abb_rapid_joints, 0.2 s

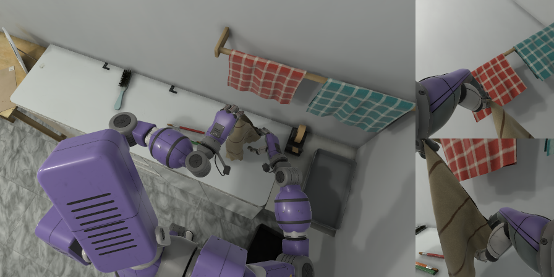R joints 36 43 -24 101 74 -37 23, 527 -134 961, 9 75 -66, 98 4 19, 46, tips 15 16 124, 21 77 126, 4 77 125, -13 78 122. L joints 90 19 -85 122 -18 -92 84, 522 -70 1167, 81 -15 -57, -57 6 -82, 0, tips 15 -41 125, 23 -50 126, 4 -46 124, -12 -47 122. Torso joints 484. Base. Camera 144 -190 1965, 30 21 -93, 39 -92 -8
T_ROB_R: MoveAbsJ [36.1,43.4,-23.8,101.4,74.2,-36.8,22.8], vmax, fine, tool0;
T_ROB_R: g_MoveTo 45.6;
T_ROB_R: Set_thumb [15.0,16.4,124.5];
T_ROB_R: Set_index [21.0,77.2,125.6];
T_ROB_R: Set_middle [4.0,76.8,125.1];
T_ROB_R: Set_ring [-12.5,77.5,121.9];
T_ROB_L: MoveAbsJ [90.4,18.8,-85.2,121.6,-18.1,-91.8,84.0], vmax, fine, tool0;
T_ROB_L: g_MoveTo 0.0;
T_ROB_L: Set_thumb [15.0,-41.3,124.7];
T_ROB_L: Set_index [22.9,-50.5,125.7];
T_ROB_L: Set_middle [4.3,-46.1,123.9];
T_ROB_L: Set_ring [-12.5,-47.1,121.7];
Set_torso [484.2];
Set_base [0.0,0.0,0.0];

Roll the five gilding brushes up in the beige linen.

T_ROB_R: MoveAbsJ [37.5,43.2,-24.2,98.7,78.1,-38.1,19.3], vmax, fine, tool0;
T_ROB_R: g_MoveTo 45.1;
T_ROB_R: Set_thumb [14.9,15.9,124.0];
T_ROB_R: Set_index [21.6,77.1,125.2];
T_ROB_R: Set_middle [3.6,77.2,125.1];
T_ROB_R: Set_ring [-12.5,77.7,121.9];
T_ROB_L: Set_thumb [16.4,-57.3,118.5];
T_ROB_L: Set_index [20.3,-39.3,121.2];
T_ROB_L: Set_middle [4.4,-44.7,123.3];
